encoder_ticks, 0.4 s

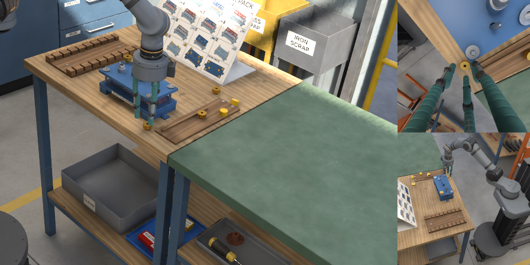R joints 51 4 53 81 -15 55 11, 407 -486 910, -1 1 -100, 99 15 -1, 43. Torso joints 818. Base. Camera -559 -1476 1812, 64 52 -57, 68 -73 10
2632,2096,2649,2966,1879,2671,2177,43,818,0,0,2048

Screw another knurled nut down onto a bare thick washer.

2632,2096,2654,2974,1887,2652,2166,43,818,0,0,2048
